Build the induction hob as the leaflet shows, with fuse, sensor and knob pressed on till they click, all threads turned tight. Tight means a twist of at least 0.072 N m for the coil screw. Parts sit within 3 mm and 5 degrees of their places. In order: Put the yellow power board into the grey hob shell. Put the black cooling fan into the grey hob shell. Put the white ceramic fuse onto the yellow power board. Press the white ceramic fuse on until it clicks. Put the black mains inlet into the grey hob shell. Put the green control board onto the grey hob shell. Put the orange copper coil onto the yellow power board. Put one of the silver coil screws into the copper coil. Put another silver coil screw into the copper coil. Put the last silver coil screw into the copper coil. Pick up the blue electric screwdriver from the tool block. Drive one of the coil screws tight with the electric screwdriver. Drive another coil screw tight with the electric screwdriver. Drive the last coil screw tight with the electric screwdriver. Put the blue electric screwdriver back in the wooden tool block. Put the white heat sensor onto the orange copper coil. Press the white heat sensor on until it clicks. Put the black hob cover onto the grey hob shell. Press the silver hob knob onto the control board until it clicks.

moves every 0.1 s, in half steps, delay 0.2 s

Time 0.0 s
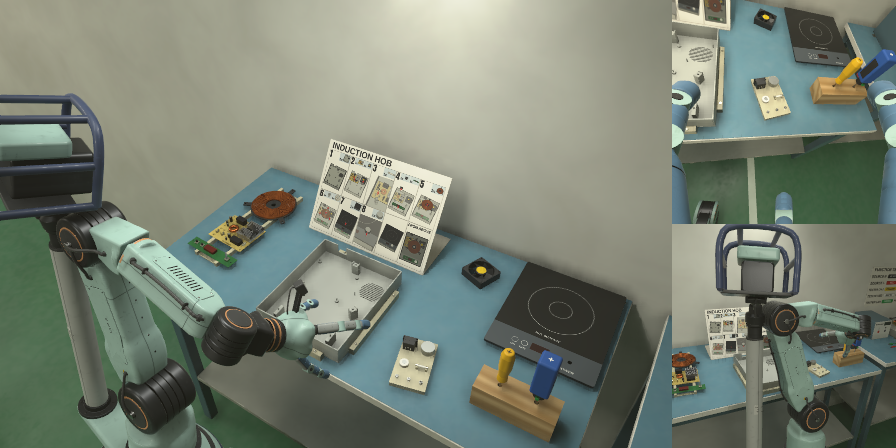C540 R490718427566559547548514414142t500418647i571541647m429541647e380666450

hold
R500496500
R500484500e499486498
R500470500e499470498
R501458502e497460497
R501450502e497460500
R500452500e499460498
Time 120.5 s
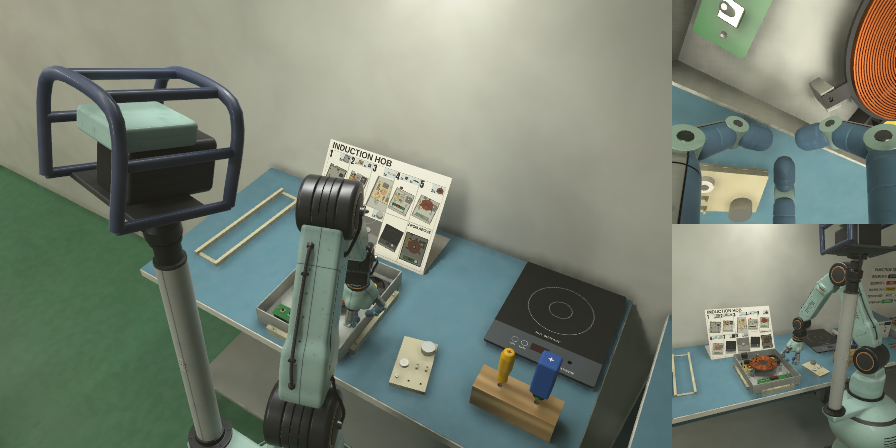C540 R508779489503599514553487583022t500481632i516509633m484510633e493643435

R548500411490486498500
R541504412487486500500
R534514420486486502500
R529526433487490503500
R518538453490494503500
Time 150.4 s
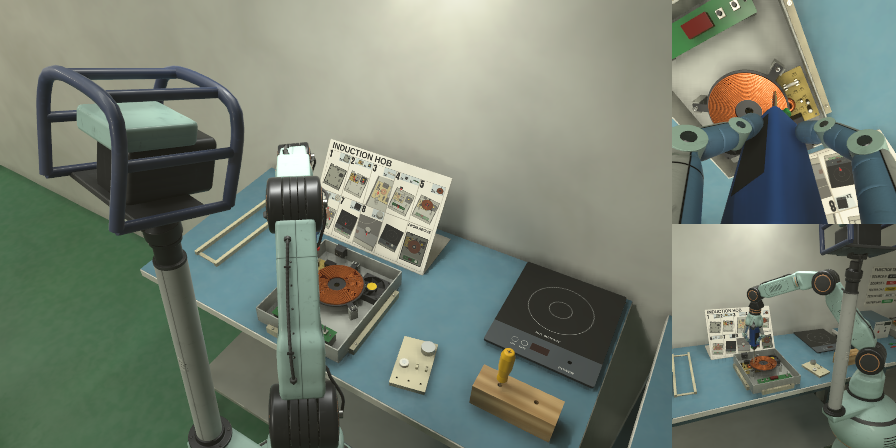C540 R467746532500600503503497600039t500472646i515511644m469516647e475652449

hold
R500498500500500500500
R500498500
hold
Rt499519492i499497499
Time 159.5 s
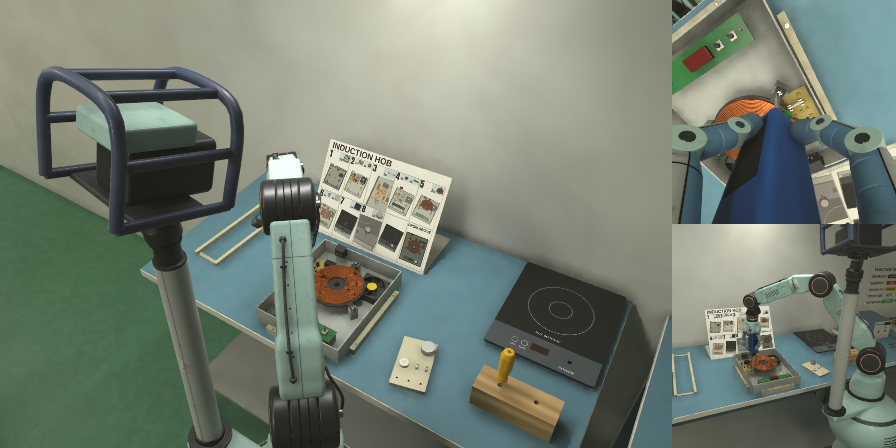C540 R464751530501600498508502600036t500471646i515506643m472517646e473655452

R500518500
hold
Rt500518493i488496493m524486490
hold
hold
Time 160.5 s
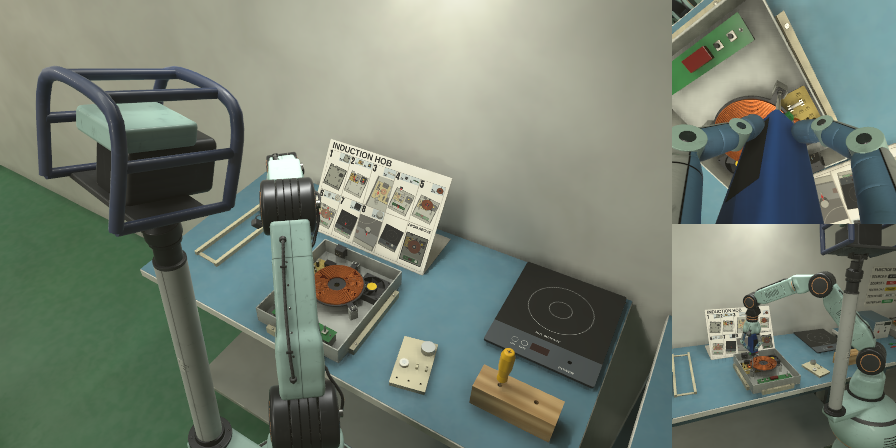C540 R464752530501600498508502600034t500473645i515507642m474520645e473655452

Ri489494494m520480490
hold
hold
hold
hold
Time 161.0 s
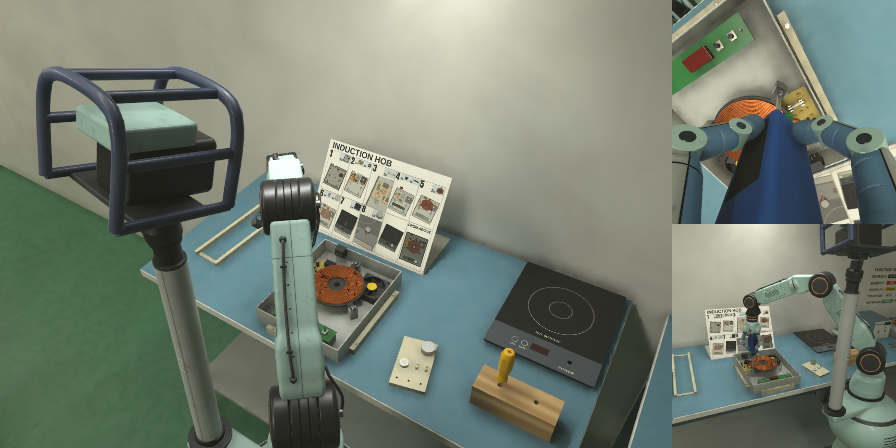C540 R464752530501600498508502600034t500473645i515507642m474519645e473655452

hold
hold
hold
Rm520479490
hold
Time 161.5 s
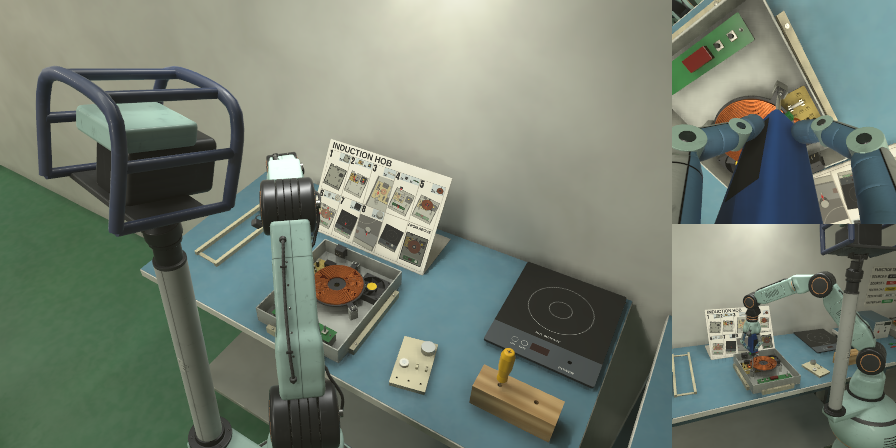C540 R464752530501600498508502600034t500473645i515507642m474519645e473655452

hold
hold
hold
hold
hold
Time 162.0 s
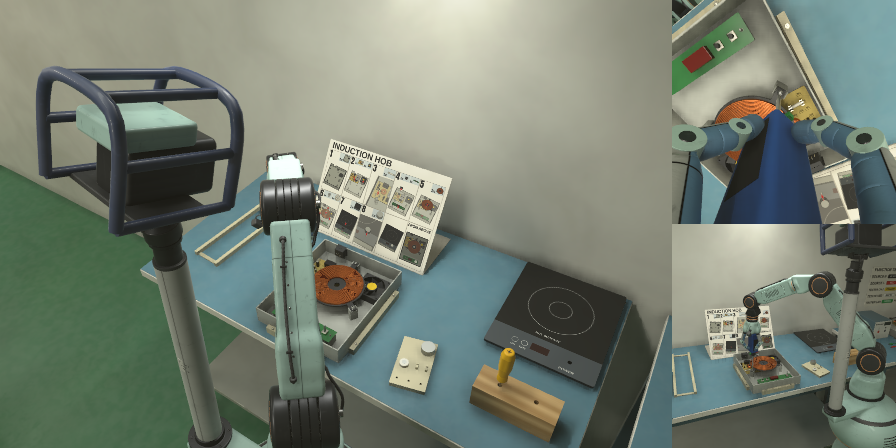C540 R464752530501600498508502600034t500473645i515507642m474519645e473655452

hold
Ri490494495m519478490
hold
hold
hold
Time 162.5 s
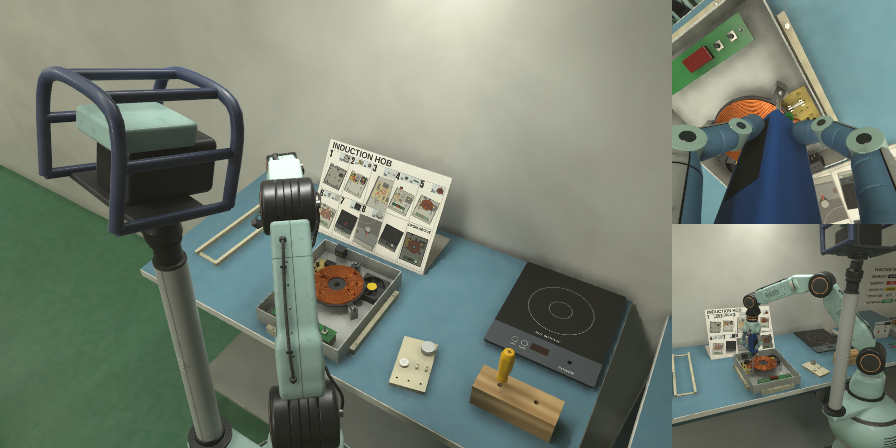C540 R464752530501600498508502600034t500473645i514507642m473518645e473655452

hold
hold
hold
hold
hold
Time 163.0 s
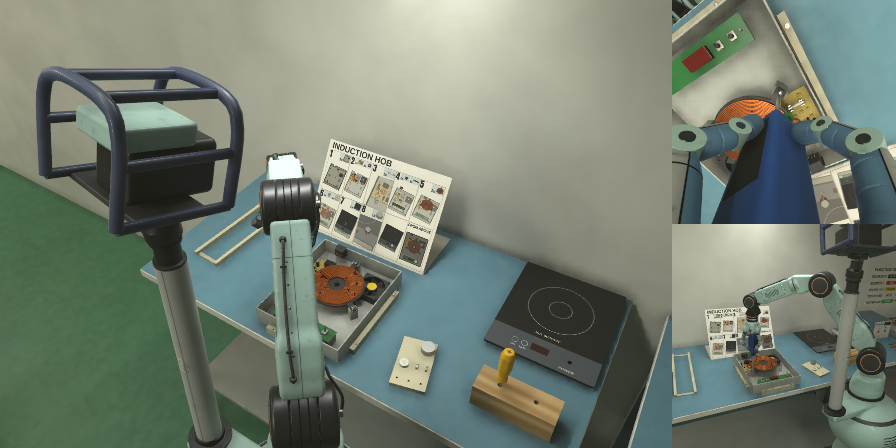C540 R464752530501600498508502600034t500473645i514507642m473518645e473655452

hold
Ri492494496m520479489
R500514500
R500502500
R501492502
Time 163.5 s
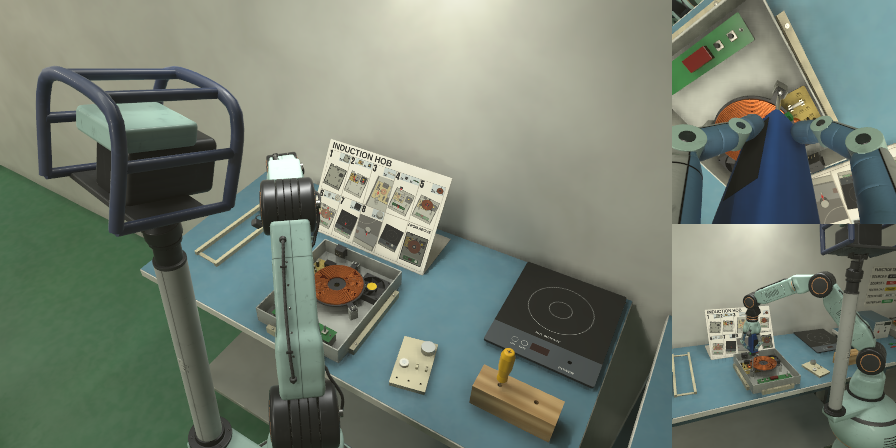C540 R464752530501600498508502600034t500473645i514507642m473518645e473655452

R501482502
R500474500
R499480498
hold
hold
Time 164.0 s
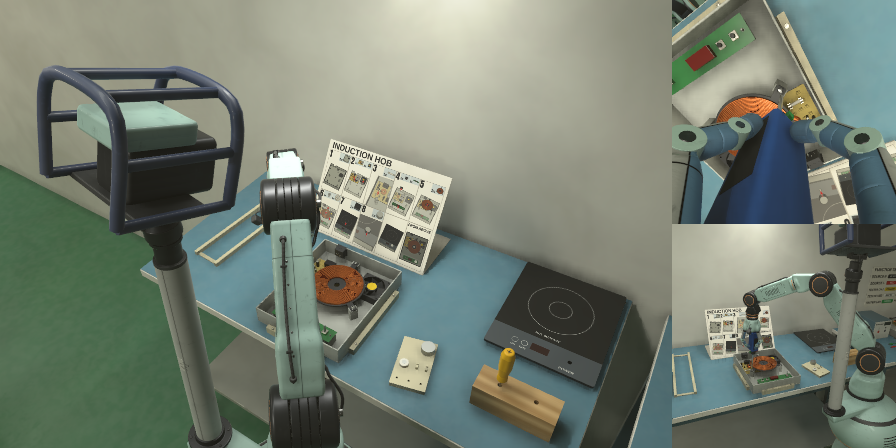C540 R464748530501600498508502600035t500472646i514506642m473517645e473654451

hold
R500506500496500501500
R500514500493500501500
R500518500
R500516500
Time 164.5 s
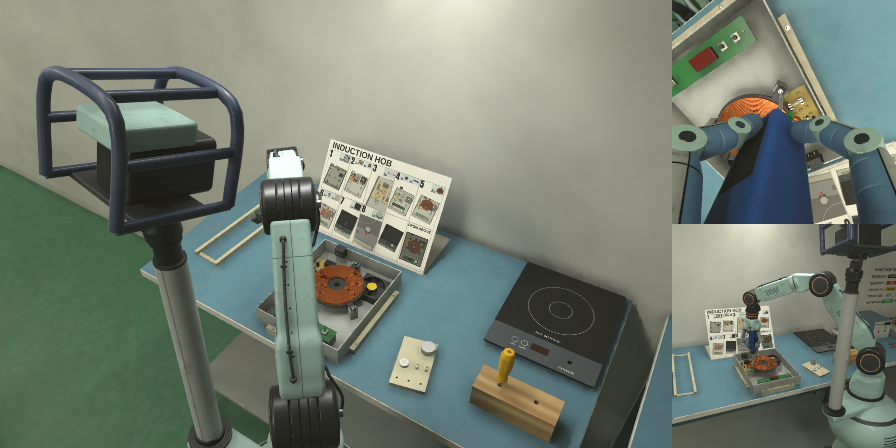C540 R463749530500600496508504600035t500472646i514506642m473517645e473654451

R500514500
R500514500
Ri493495496
R500510500
R500510500
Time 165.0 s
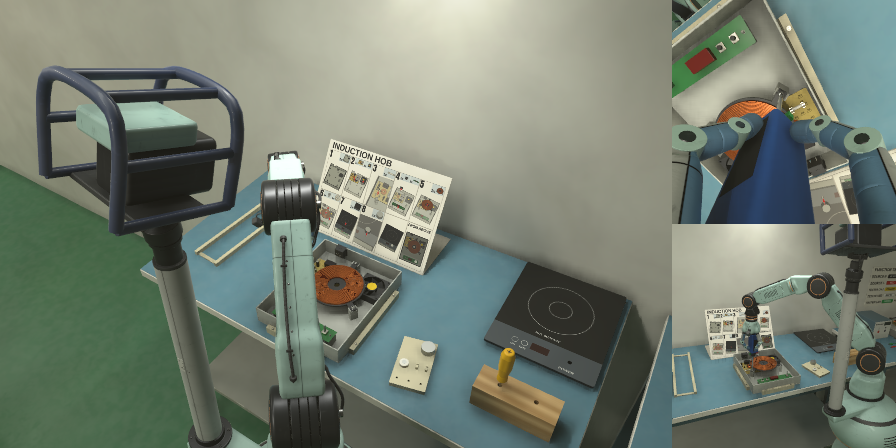C540 R463752530500600495508505600035t500472646i514506642m473517645e473656453

hold
R500510500
R500510500
R500510500
Rt500519493i492497497m517478490
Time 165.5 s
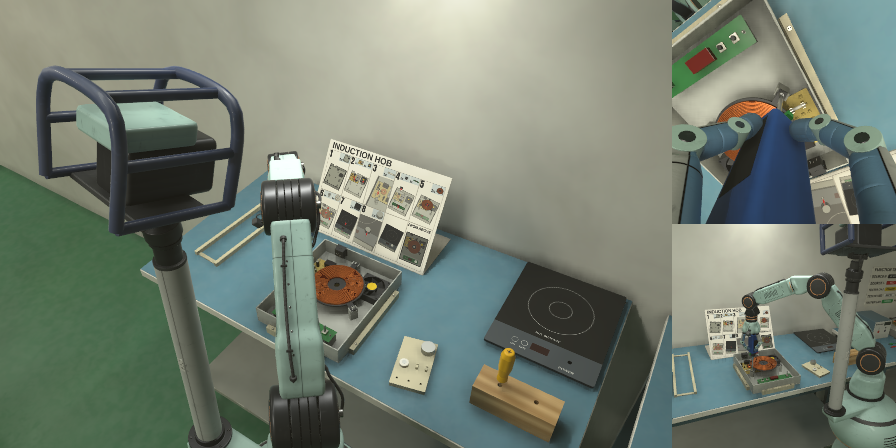C540 R464752530500600495507505600035t500471646i516505642m475518645e473656453

Ri490499497m514476490
hold
R497512500i487502496m510473491
Ri486504496m507471491
hold
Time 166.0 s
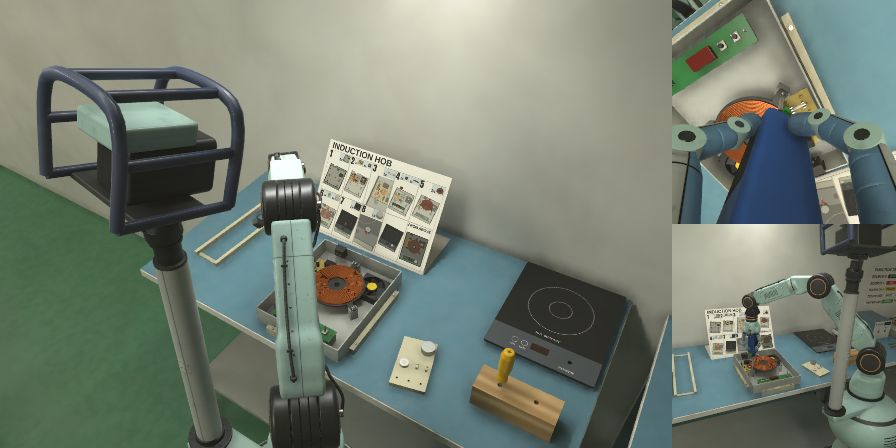C540 R464753530500600495506505600036t500471646i519501643m482523644e473656453

Rt501520492i486506496m506470491
R498512501
Rt501520492i485507496
hold
R500512500t501520492i484507496m505470492
hold
Rt501520492i483508495
R500510500498504501500t501520492i482508495
R500504500498498501500t501520492
R500498500500492500500t502520492i482508495
R500498497500484500500t502520492
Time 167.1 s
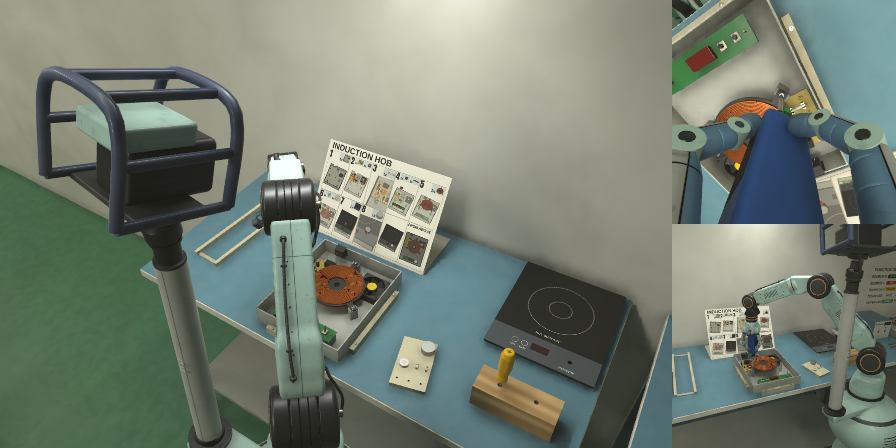C540 R463752530500600495504505600035t500471646i518502642m481523644e473656454

R502498496500476500500t502520492m507470491
R503498497500472500500t502520491m509470490
R502500496500470500500t502519492
R502500496500470500500t502519492i487504496m514471489
R502498496497472500500t502519492i490502496
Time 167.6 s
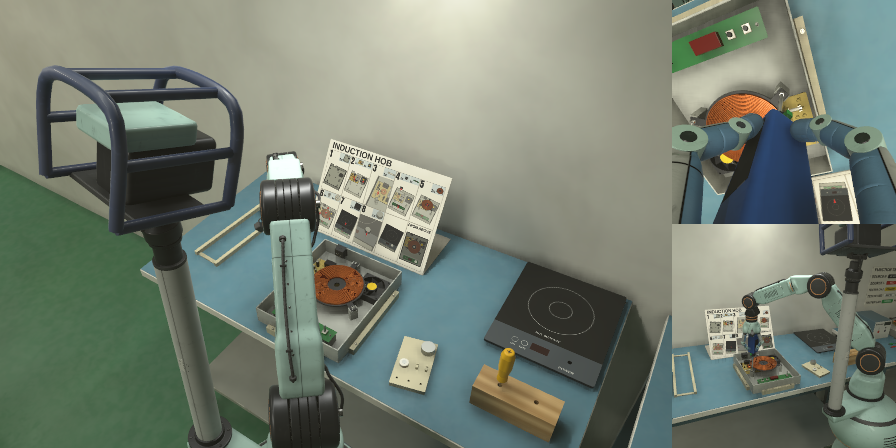C540 R463752530501600495482505598034t500472646i514507643m474519646e472655453

R502498496497476500500t501519492i492501497
R500500497500480500500t501519492i494500498m521476488
R499498496500488500500t501518492i496499498
R499498498499492498500t501518492i498498499m524479488
hold
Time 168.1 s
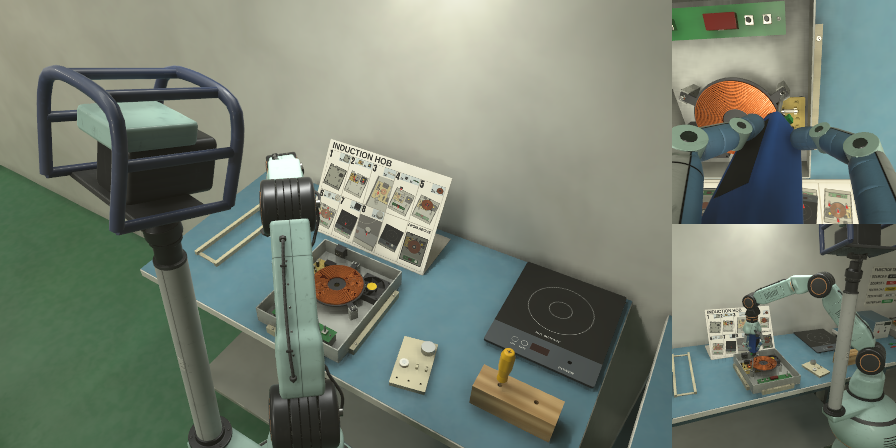C540 R464752529502600496460505591035t500473646i509510642m467514646e472655452

Rt501518492i499497499m525481488
R500498497
hold
hold
R500496500498498501500i499496499m525481488
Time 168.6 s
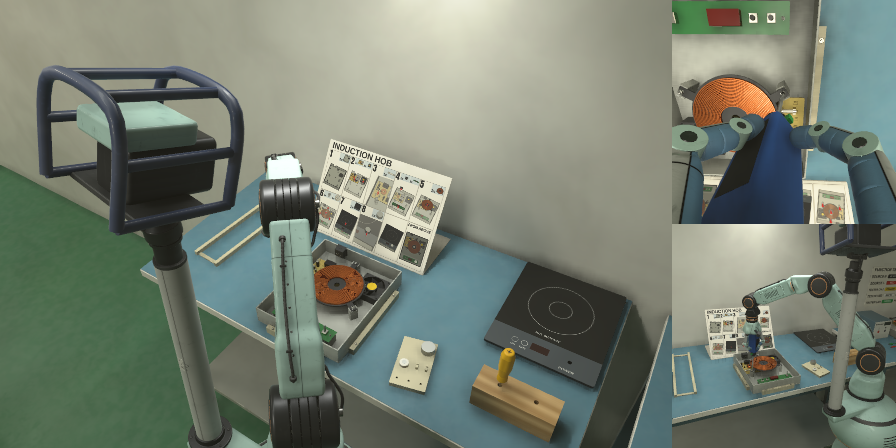C540 R464752529503600496457505590034t500473646i510509642m468515646e472655452

R499492498498496501500
R500490497500496500500
R500492497
R500494500i497495497
R500496503499500498500
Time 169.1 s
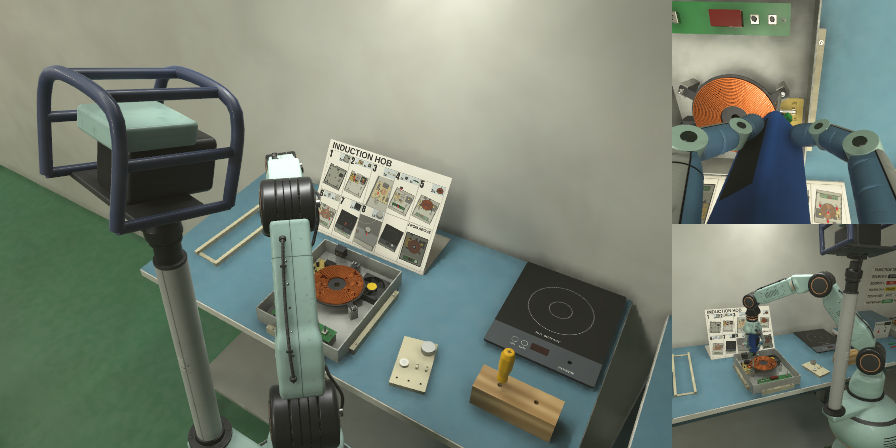C540 R464751529502600496455505589034t500473646i512508643m470517646e472654452

hold
Ri498496498m524480487
R500498497
R502490496
R508482493500504500500
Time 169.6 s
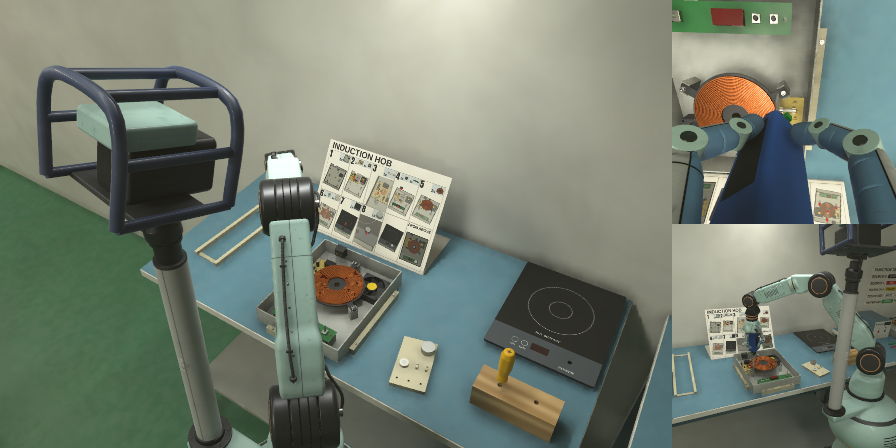C540 R464751529503600495454506589034t500473646i513507643m471517646e472655452

R525476483501512502500
R545478472503520500500
R563482459503528500500
R573488453502532499500
R579494451502534499500
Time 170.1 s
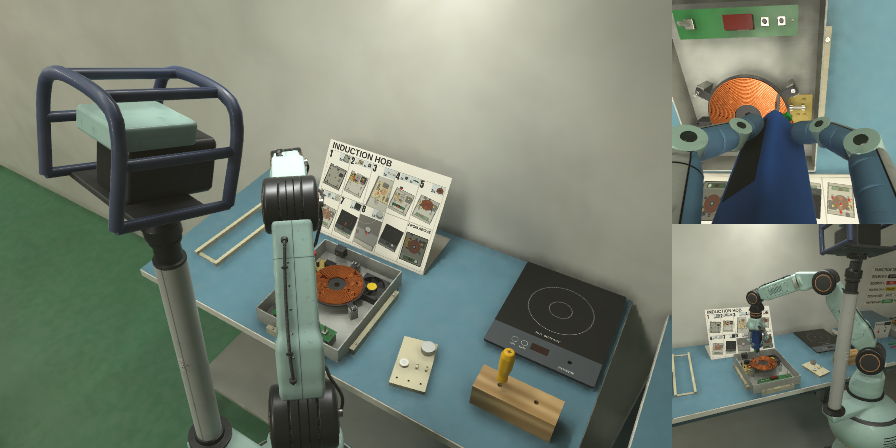C540 R470746524502600496464504593034t500473646i513507643m472518646e477649445

R576498450502534499500
R573500453502532499500
R567502455502530499500
R558510463502526499500
R546514471502520499500
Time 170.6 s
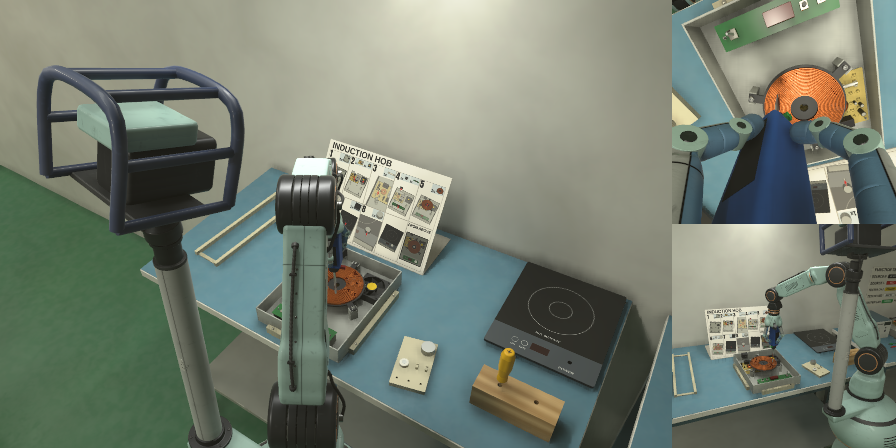C540 R491746511501600498495502600034t500473646i513507643m472518646e485642434

R527510482500512497500
hold
hold
hold
Ri498496498
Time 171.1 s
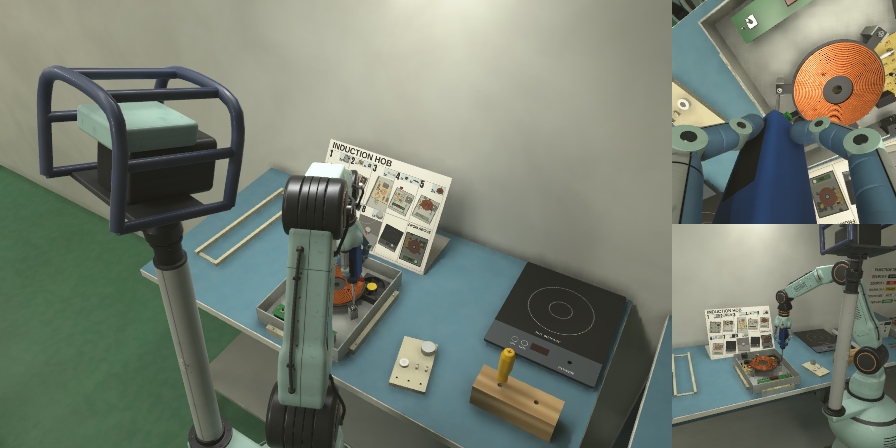C540 R499748505502600499508501600034t500473646i513507643m472518646e487641432

hold
R499504498501500502500
R500514497
R500520497501500502500
R500522500i497498499m522478487
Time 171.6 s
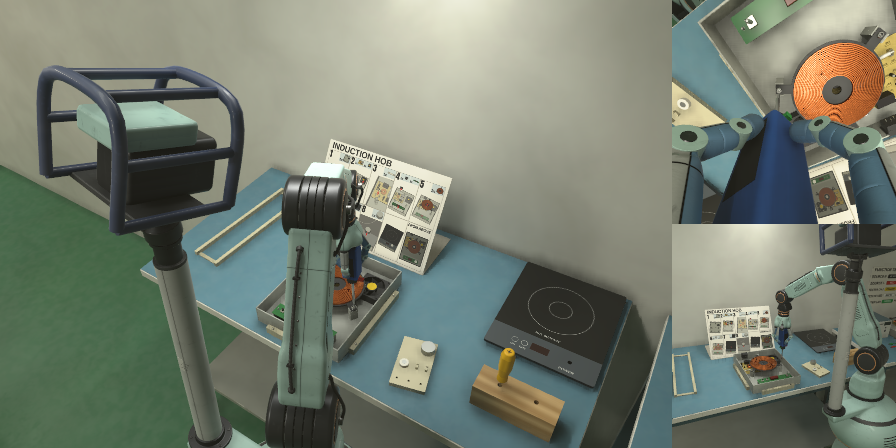C540 R498749505502600499508501600034t500473646i514506643m472518646e487641432

R500516500
R500514500
hold
hold
hold
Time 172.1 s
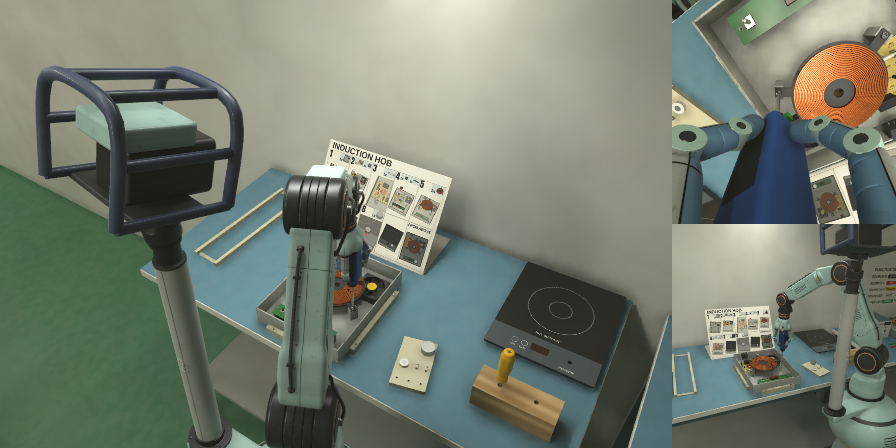C540 R499752505501600500508500600034t500473645i514506643m473518645e487641433

R500514500
hold
hold
Ri497499499m521477487
R500514500
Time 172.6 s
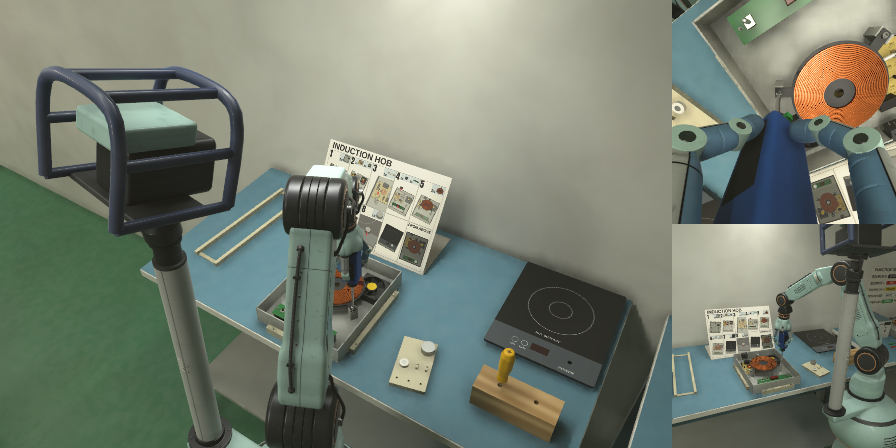C540 R499752505501600500508500600034t500473645i514505643m473518645e487641433

hold
hold
R500514500
hold
Rt500517493i497500499m520476487
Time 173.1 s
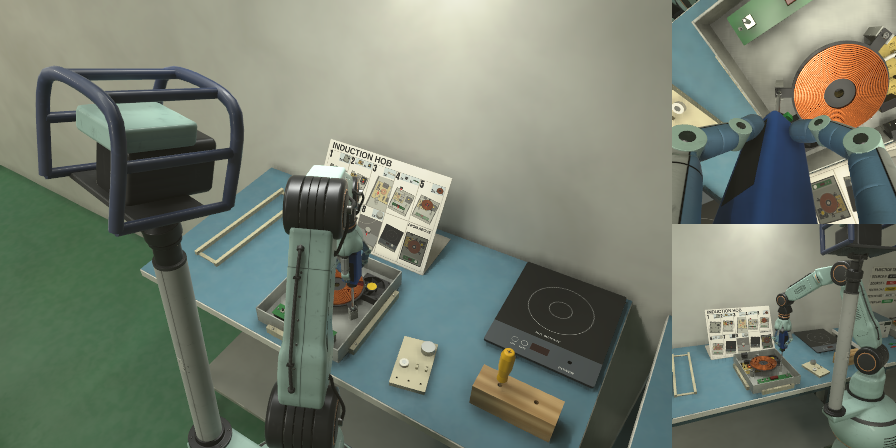C540 R499752505501600500508500600034t500473645i514506643m473518645e487641434

R500514500
hold
hold
hold
hold
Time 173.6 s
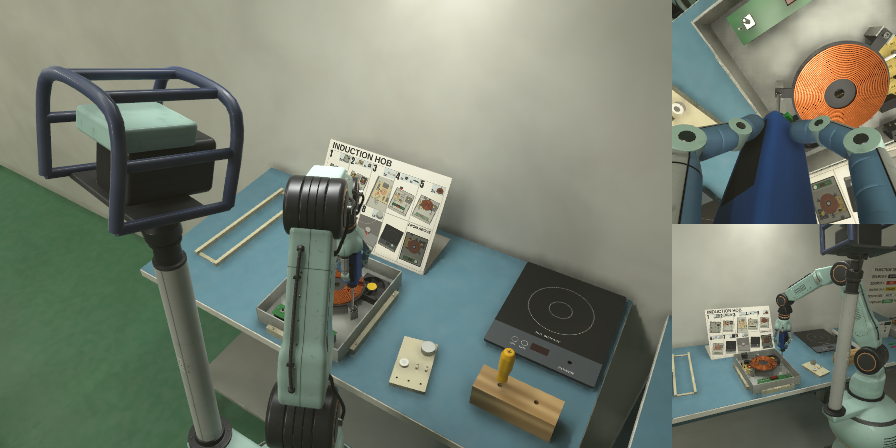C540 R499752505501600500508500600034t500473645i514506643m472518645e487641434

hold
hold
hold
Ri495503500m517474489
hold
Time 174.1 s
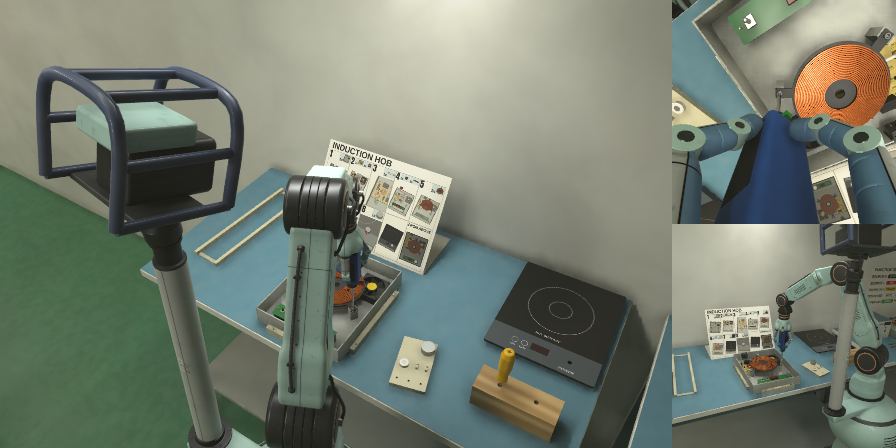C540 R499753505501600499507501600034t500472645i515504643m476520644e487642434

Rt500519493i492505499m513472489
R497510503501504502500
Ri488507497m508470490
R498508501501502502500
R498502501500496500500
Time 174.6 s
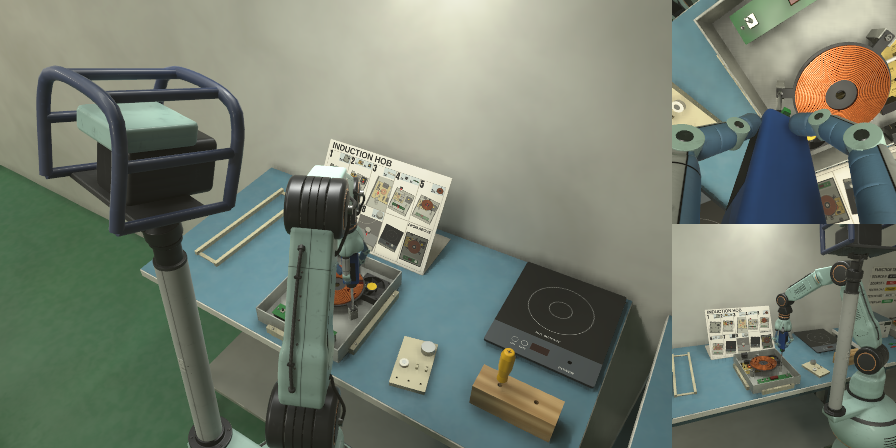C540 R499753505501600499506501600035t500471645i519502644m482522643e487642434

R498496501502490499500i487507497m507470491
R500496500503480500500
R500498497501474502500
R503498497500472500500t501520493i488503496
R503498497500470500500
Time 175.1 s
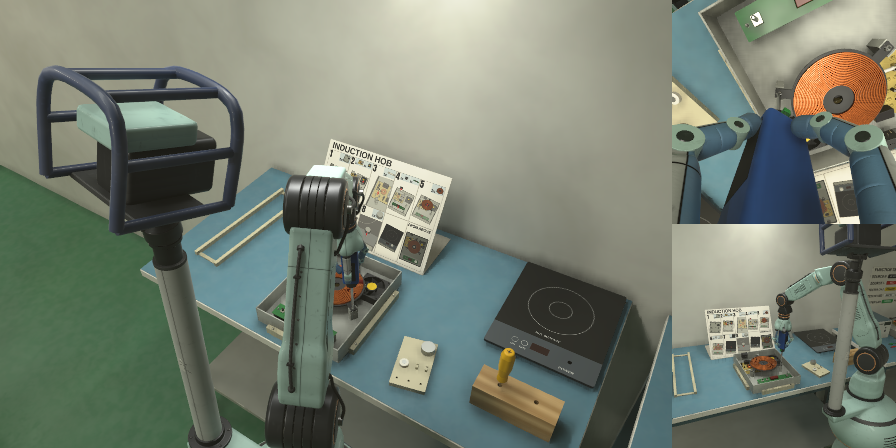C540 R498752505500600499492501600035t500471646i517506644m478520645e487641433

R502500496500470500500t501520493i492500497m514473489
R502500496500472500500t501519492i495498497m516475488
R502500496500476500500t501519492i497497498m519477488
R502500499500482500500
R500500500502488499500i500497499m522479488
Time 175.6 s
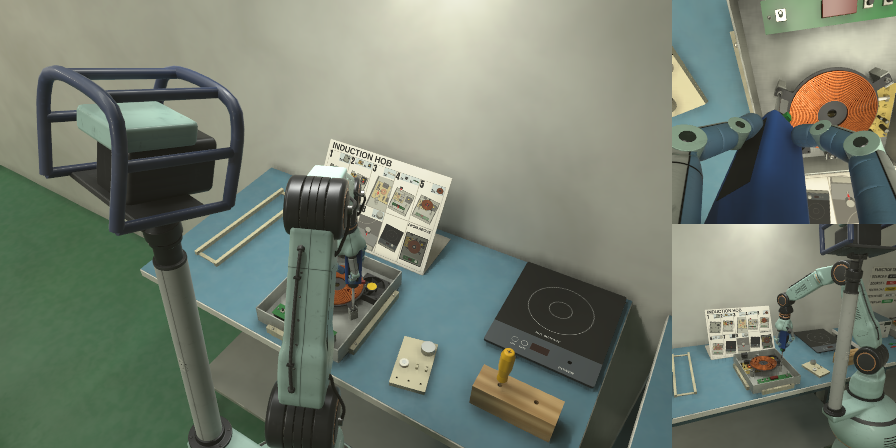C540 R499752504500600499464501593035t500471646i511509642m469515646e487641433

R500500500502494499500
R500498500500498500500
Ri500497500m522480488
R500500500
hold
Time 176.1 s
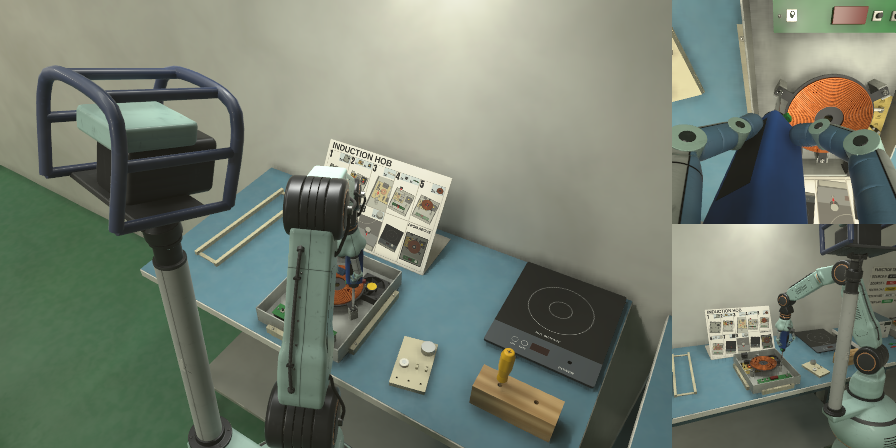C540 R499752504500600500457500590035t500472646i512507642m470515646e487641432

R500496500
R500492500m523480488
R500488500
hold
hold
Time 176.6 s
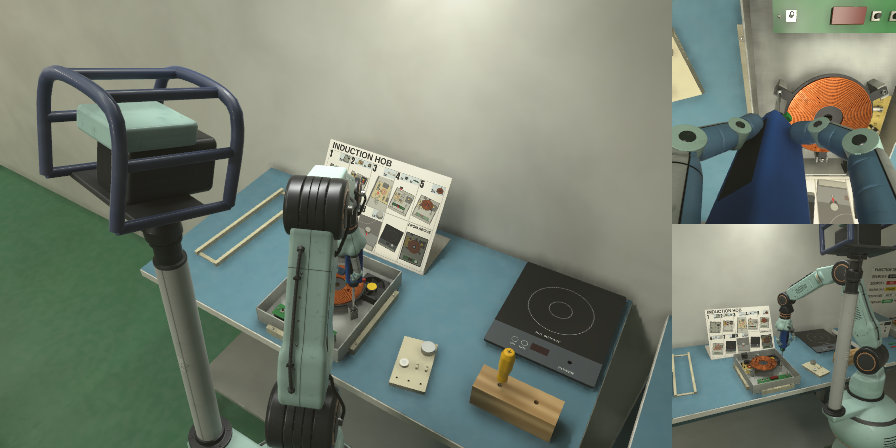C540 R499751504500600500457500590035t500472646i513506643m470516646e487641432

R500498500
hold
hold
R502488499
R503474497500498500500
R516456491500496500500i499497499m523480488
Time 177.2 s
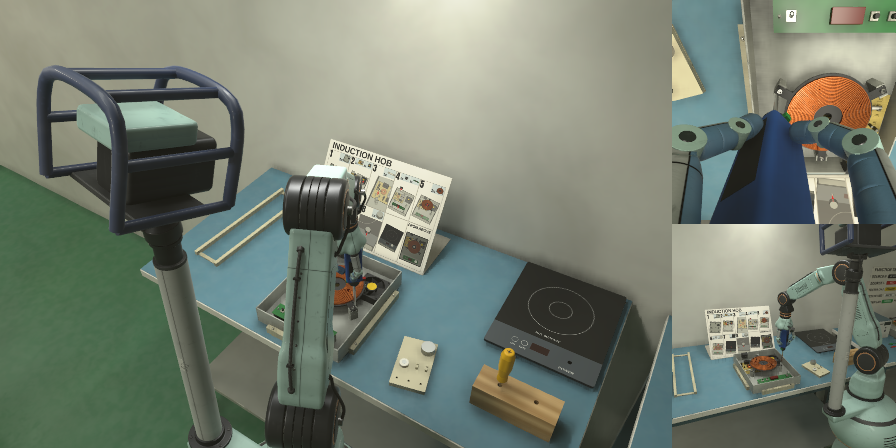C540 R499750504500600500457500590035t500472646i513506643m471516646e487640431

R537448481500492500500
R565452471500488500500
R584466462500482500500
R595482458500480500500
R597492456499480498500
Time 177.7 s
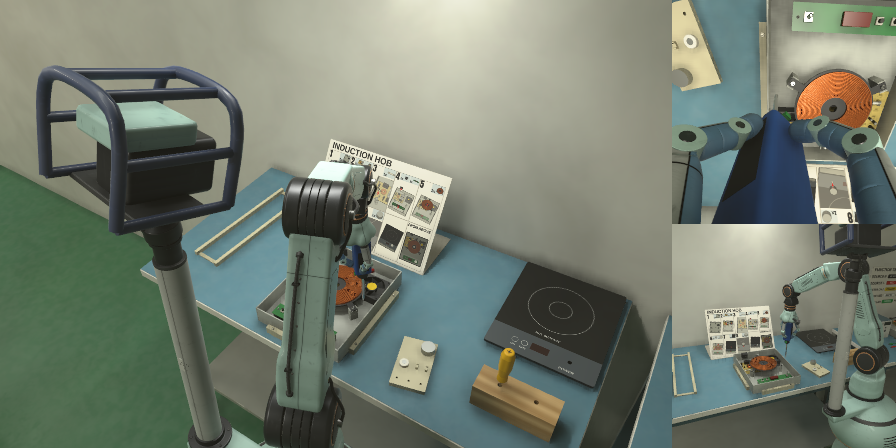C540 R509739499500600500450500587035t500472646i514505643m472517646e490637423

R597498456499480498500
R598500455499480498500
R596498455499482498500
R596498455499480498500
R597500456500480497500
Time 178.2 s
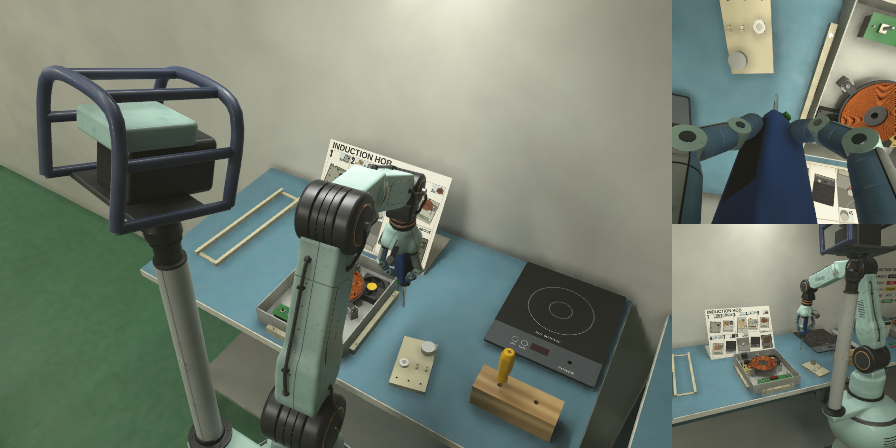C540 R533738488499600501436499577035t500472646i514505643m472517646e496636419

R597500456500480497500
R597498456499480498500
R596498455499480498500
R593498449499482498500
R588498443499482498500i498499499m521478487
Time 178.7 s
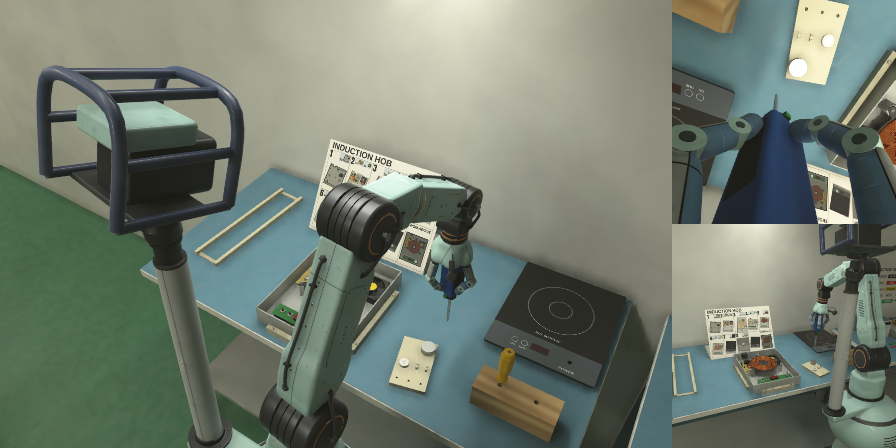C540 R562738474498600501422498562035t500472646i514505643m472517646e507639418

R583498434502480499500
R575498428502480499500
R566498417499480498500
R558498411499480498500
R548500409499480498500
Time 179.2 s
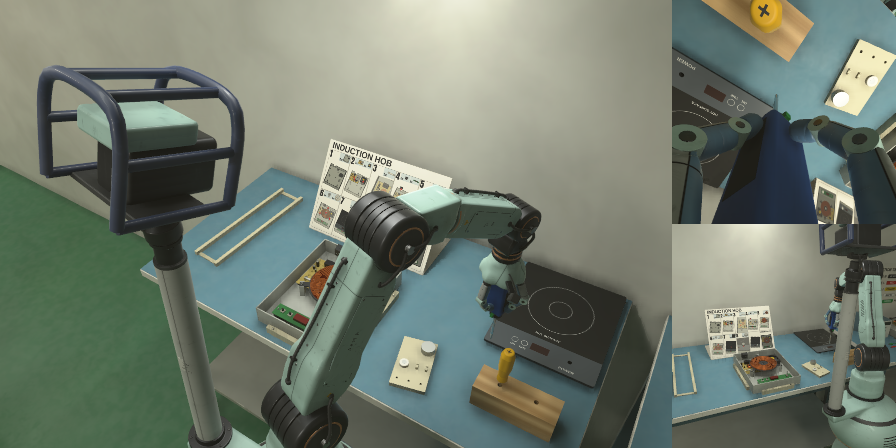C540 R582738459498600502413497548035t500472646i514505643m472517646e515641415

R541500407499480498500
R535502412499482498500
R532504417499484498500
R526512432499486498500
R521518448500490500500
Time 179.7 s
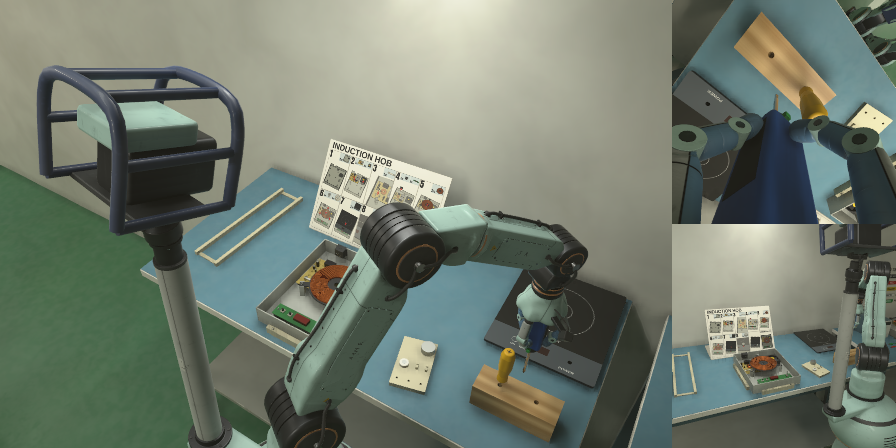C540 R595738434498600501405498531035t500472646i514505643m472517646e520641407

R512514471
R503504492499498498500
R499498498
hold
R500500500500502500500
